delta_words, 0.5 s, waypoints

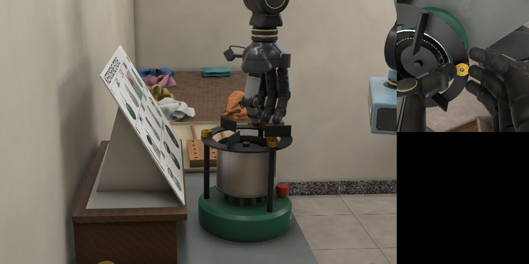R 149 332 1249, 0 100 0, 58 0 81, 17, tips 0 -22 175, 30 17 178, 0 19 179, -30 16 177. Base. Camera 1369, 0 29 96, 100 0 0

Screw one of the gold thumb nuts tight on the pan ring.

R up 6 tipaway 0 open 3t500499500i500502500m500502500r500502500 B500500499
